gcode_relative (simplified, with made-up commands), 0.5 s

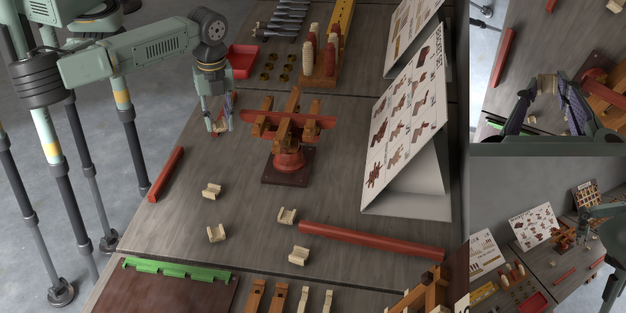R 535 22 143, 0 0 -100, 71 70 0, 33. Base. Camera 1242 -910 939, -46 64 -61, 84 53 -8

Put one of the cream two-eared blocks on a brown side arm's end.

G91 G1 X36.7 Y65.3 Z42.3 A0.3 B0.3 C-15.1 S0.4
